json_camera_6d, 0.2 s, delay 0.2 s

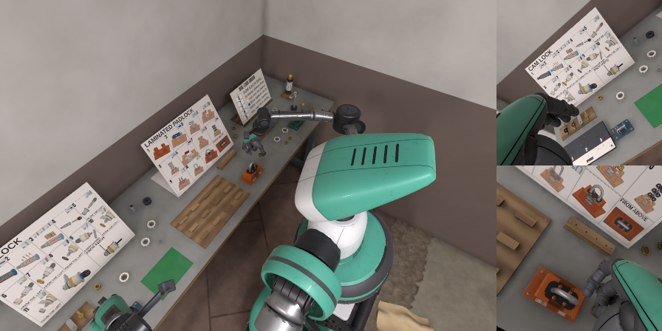R 35 -43 1309, 31 81 51, -72 -15 67, 27, tips 15 18 107, 16 76 108, 7 44 74, -10 40 66, -22 39 59. L -275 358 672, 0 64 77, 82 44 -37, 96, tips 15 12 123, 21 -106 124, 4 -106 125, -13 -107 122, -28 -104 102. Base. Camera 1127, 0 -64 -77
{"right": {"position": [0.035, -0.043, 1.309], "rotation": [-0.618, 0.573, -0.538, -0.724, -0.149, 0.673], "gripper": 0.027, "thumb": [0.015, 0.018, 0.107], "index": [0.016, 0.076, 0.108], "middle": [0.007, 0.044, 0.074], "ring": [-0.010, 0.040, 0.066], "little": [-0.022, 0.039, 0.059]}, "left": {"position": [-0.275, 0.358, 0.672], "rotation": [0.574, -0.631, 0.522, 0.819, 0.441, -0.368], "gripper": 0.096, "thumb": [0.015, 0.012, 0.123], "index": [0.021, -0.106, 0.124], "middle": [0.004, -0.106, 0.125], "ring": [-0.013, -0.107, 0.122], "little": [-0.028, -0.104, 0.102]}, "base": [0.000, 0.000, 0.000]}

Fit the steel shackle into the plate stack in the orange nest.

{"right": {"position": [0.040, -0.048, 1.298], "rotation": [-0.618, 0.573, -0.538, -0.723, -0.145, 0.675], "gripper": 0.027, "thumb": [0.016, 0.017, 0.107], "index": [0.016, 0.077, 0.108], "middle": [0.007, 0.044, 0.074], "ring": [-0.010, 0.041, 0.066], "little": [-0.022, 0.039, 0.059]}, "left": {"position": [-0.276, 0.358, 0.672], "rotation": [0.574, -0.631, 0.522, 0.819, 0.441, -0.368], "gripper": 0.096, "thumb": [0.015, 0.012, 0.123], "index": [0.021, -0.106, 0.124], "middle": [0.004, -0.106, 0.125], "ring": [-0.013, -0.107, 0.122], "little": [-0.028, -0.104, 0.102]}, "base": [0.000, 0.000, 0.000]}
